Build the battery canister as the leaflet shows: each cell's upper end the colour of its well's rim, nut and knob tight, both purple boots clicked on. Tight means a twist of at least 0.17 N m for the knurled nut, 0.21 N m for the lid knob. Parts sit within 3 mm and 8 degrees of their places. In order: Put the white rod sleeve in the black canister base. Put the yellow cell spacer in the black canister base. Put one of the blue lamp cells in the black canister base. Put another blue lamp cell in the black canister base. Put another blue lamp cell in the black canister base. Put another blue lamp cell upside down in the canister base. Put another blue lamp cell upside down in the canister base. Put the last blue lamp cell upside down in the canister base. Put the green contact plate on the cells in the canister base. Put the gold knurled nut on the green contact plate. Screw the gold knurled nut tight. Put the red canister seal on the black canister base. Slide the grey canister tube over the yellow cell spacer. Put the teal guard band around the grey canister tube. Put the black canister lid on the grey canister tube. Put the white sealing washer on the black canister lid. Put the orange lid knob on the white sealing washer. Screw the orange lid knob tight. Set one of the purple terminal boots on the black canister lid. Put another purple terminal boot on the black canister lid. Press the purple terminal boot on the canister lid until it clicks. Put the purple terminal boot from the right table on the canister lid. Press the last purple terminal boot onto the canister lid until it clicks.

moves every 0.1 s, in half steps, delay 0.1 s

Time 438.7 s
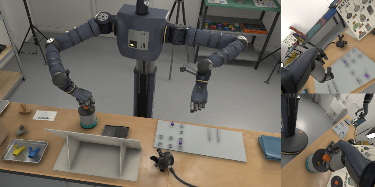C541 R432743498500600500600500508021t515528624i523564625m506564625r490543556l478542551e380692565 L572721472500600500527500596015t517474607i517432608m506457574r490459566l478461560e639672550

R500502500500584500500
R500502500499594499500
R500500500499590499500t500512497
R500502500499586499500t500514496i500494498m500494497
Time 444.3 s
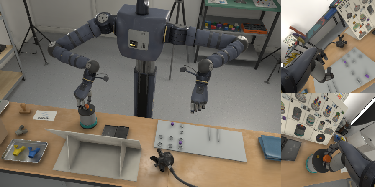C541 R432743497500600500457500410024t515525624i524564626m506565626r491540559l479540554e379698571 L572721472500600501527499596015t517474607i517432608m506457574r490459566l478461560e639671550

R499500501500396497500t500497500i500508500m500505499r500500502l500500502e469450552
R499498499500408497500t501500500i499505499l500500503
R500496497499418499500r500500502l500500503
R501498499499422499500r500500502
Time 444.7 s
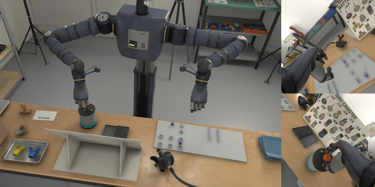C541 R432743498500600501531501405035t514521624i524572626m506571625r491540561l479540556e373688582 L572720472500600500527500596015t517474607i517432608m506457574r490459566l478461560e639672550

R499500499499424499500l500500502
R499500499499424499500r499500502
R499498499499416499500r499500502
R500498500500408500500l500500501
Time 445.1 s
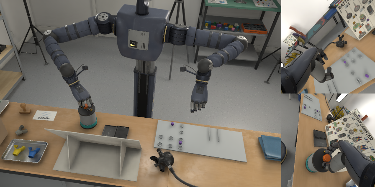C541 R432743497500600500579500438034t515523624i523572625m506572625r491540563l479540558e373687579 L572720472500600500527500596015t517474607i517432608m506457574r490459566l478461560e639672550

R503500500500400500500t500505500i500497500m500495500r500500502
R501500499500396500500e540506419
R501500499500420500500i500497500m500495500l501499500
R500498500t500499500i500497500m500495500
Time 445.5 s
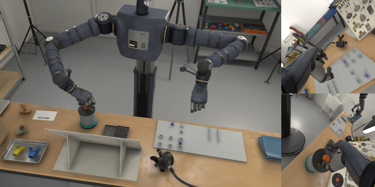C541 R432743497500600499600500508028t515526624i523570625m506568625r490540566l478540559e379690565 L572720472500600500527500596015t517474607i517432608m506457574r490459566l478461560e639672550

R500500503501520501500i500497500m500495500
R500500503501568501500i500497500m500495500
R498500504500594500500i500497500m500495500
R497500503500598500500i500497501m500500499e465480572
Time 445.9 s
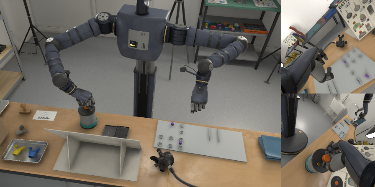C541 R432743497500600500600500499025t515524624i523566625m506563625r490540566l479539559e379690566 L572721472500600501527499596015t517474607i517432608m506457574r490459566l478461560e639672550

R499500501500594500500i500497500m500500499
R499500499497586500500i500496500
R499500499497578500500t500503499i500499499m500497499
R499500501500576500500t500509498i500497499m500494498r500501498l500501499e496514525
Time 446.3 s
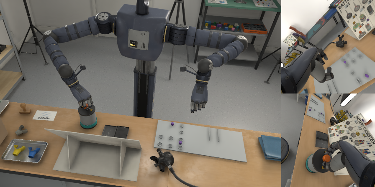C541 R432743497500600500575500434024t515524624i524563625m507565625r490540566l479539559e373686579 L572721472500600500527500596015t517474607i517432608m506457574r490459566l478461560e639671550

R500500503500578500500t501514497i499495498m499492497r500500497l500500497
R499500501500580500500t502514497i499493498l501500497
R500500500500588500500t502512497m499491497r500500497l501500497
R500500500500596500500r500500497
